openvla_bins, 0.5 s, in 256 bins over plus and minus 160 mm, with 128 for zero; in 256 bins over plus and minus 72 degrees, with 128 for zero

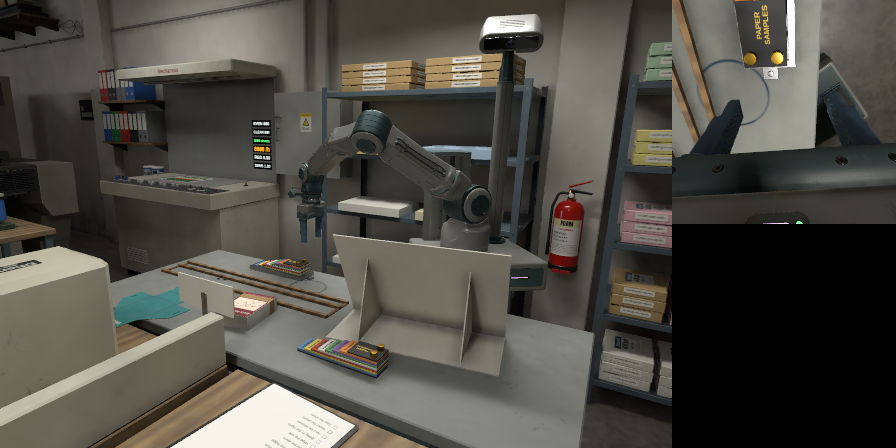R -87 43 1541, -1 97 22, 50 -19 84, 80. Base. Camera 539, 1 -97 -23

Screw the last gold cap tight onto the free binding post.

143 112 121 128 128 128 184 128 128 128
